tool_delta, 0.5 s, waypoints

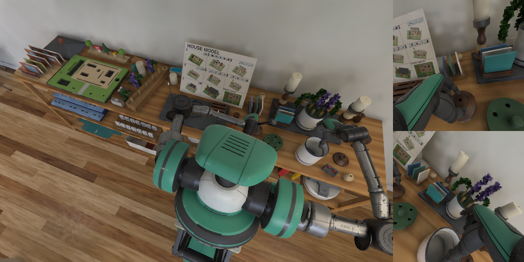R 559 842 449, 0 100 0, 20 -1 98, 72, tips 15 -12 123, 15 106 124, 6 43 75, -10 40 66, -21 39 60. L 312 967 569, 36 93 -1, -3 0 -100, 16, tips 15 -24 124, 15 -67 126, 7 -43 68, -10 -40 61, -21 -40 55. Base. Camera 1815, -2 87 49, 100 2 0

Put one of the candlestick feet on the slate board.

R501500499500500500499t500500500i500500500m500500500r500500500l500500500 L447450411496500512486t502482496i503517495m500499495r500498496l500498496 B500500500
